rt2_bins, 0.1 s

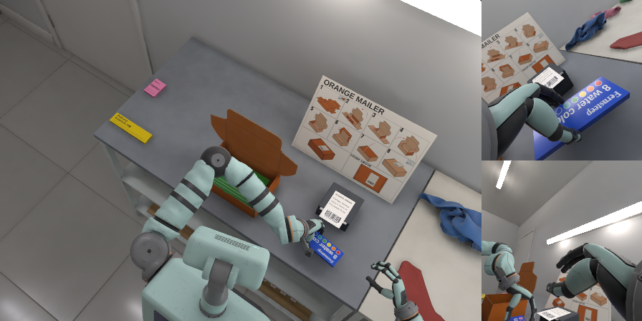R 425 -304 1024, 9 96 -26, 60 15 79, 30, tips 13 18 105, 18 61 105, 4 61 105. L 474 -108 885, -3 -24 -97, -99 13 0, 52, tips 13 -4 105, 17 -69 105, 3 -69 105. Base. Camera -82 -181 2300, 40 27 -87, 57 -82 1

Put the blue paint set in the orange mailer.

0 128 128 128 128 128 128 160 128 128 128 128 128 128 128 128 128 129 145 136 128 128 129 137 128 128 128 128 128 128 128 128 128 128 128 128
